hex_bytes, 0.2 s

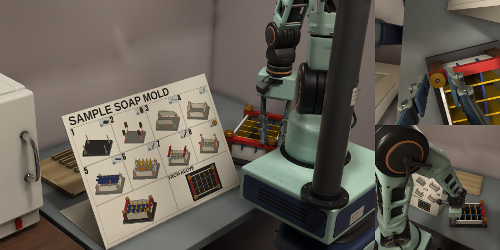R 246 694 1387, 0 100 0, -93 0 36, 33. Base. Camera 796, 1 43 90, 100 -3 0

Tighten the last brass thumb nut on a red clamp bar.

8008008007FF7FD436C39800800800
